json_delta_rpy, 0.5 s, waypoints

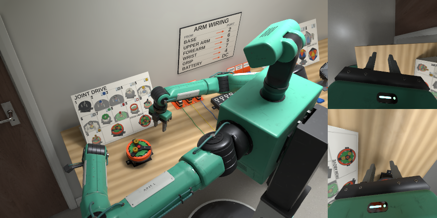R 526 50 906, 1 0 -100, -99 -10 -1, 44. L 509 504 945, 30 17 -94, 86 -48 18, 36. Base. Camera -191 769 1996, 50 -52 -69, -72 -70 1

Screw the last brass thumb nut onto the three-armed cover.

{"right": {"position": {"x": 47.9, "y": -190.2, "z": -37.2}, "rotation": {"roll": -0.5, "pitch": 0.6, "yaw": -11.3}}, "left": {"position": {"x": 0.0, "y": -0.2, "z": -0.1}}}
